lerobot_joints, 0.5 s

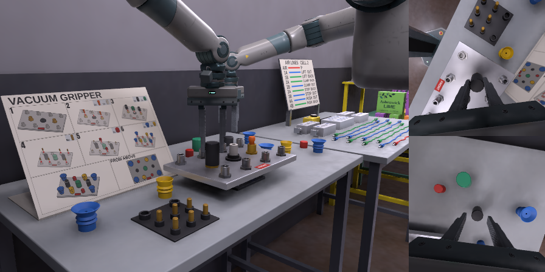R joints 86 32 -106 83 -92 72 -127, 674 -205 89, 0 0 -100, 0 -100 0, 62. L joints 101 28 -126 124 81 -59 -135, 468 126 115, 0 0 -100, 77 63 0, 38. Torso joints 821. Base. Camera -118 797 340, 66 -72 -21, -74 -68 0
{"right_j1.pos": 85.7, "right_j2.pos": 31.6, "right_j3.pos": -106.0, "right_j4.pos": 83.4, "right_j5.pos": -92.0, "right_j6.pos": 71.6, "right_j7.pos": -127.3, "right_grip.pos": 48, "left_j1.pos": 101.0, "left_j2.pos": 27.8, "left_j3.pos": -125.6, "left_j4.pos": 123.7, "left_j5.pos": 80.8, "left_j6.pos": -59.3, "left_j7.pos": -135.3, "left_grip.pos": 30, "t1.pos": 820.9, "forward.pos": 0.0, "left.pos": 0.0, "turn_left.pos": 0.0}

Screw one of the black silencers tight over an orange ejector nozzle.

{"right_j1.pos": 85.7, "right_j2.pos": 31.6, "right_j3.pos": -106.0, "right_j4.pos": 83.4, "right_j5.pos": -92.0, "right_j6.pos": 71.6, "right_j7.pos": -127.3, "right_grip.pos": 48, "left_j1.pos": 101.4, "left_j2.pos": 27.6, "left_j3.pos": -126.1, "left_j4.pos": 123.7, "left_j5.pos": 80.7, "left_j6.pos": -58.7, "left_j7.pos": -146.5, "left_grip.pos": 23, "t1.pos": 820.9, "forward.pos": 0.0, "left.pos": 0.0, "turn_left.pos": 0.0}
